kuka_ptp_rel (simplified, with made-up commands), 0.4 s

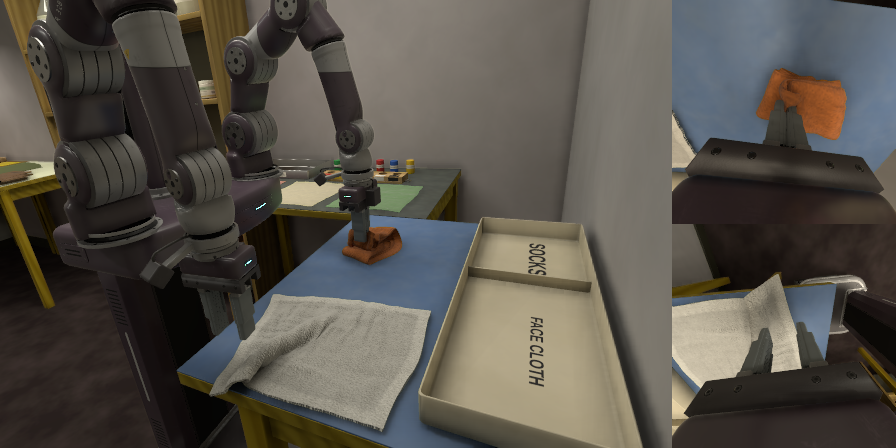R joints 8 10 27 132 5 11 -107, 296 -218 869, 0 2 -100, -100 -9 0, 36. L joints -3 14 33 119 -1 15 -2, 339 177 853, 0 1 -100, 11 99 1, 4. Torso joints 668. Base. Camera 657 -560 1188, -43 83 -35, 90 43 -9

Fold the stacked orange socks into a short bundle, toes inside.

R: PTP_REL {A1 5.39, A2 2.59, A3 1.98, A4 -1.37, A5 -1.10, A6 -3.36, A7 -10.84}
L: PTP_REL {A1 -1.71, A2 1.57, A3 1.09, A4 -0.80, A5 1.06, A6 -2.08, A7 -0.56}
L: GRIP(0.0)
